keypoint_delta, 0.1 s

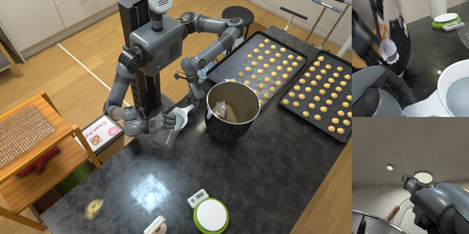R 37 899 574, 97 22 12, 24 -91 -33, 0, tips 68 95 79, 25 42 60, 6 42 54, -14 42 48. L 106 1050 760, -24 94 -24, -72 0 70, 13, tips 17 -26 124, 25 -67 125, 6 -44 66, -13 -41 59. Camera 1111, 2 83 55, 100 -2 0

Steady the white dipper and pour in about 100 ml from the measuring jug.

R500499500499501501500501501t499500501i500501498m500503499r500502498 L500500500509499491490500509t502495499i500505499m500500499r500499500
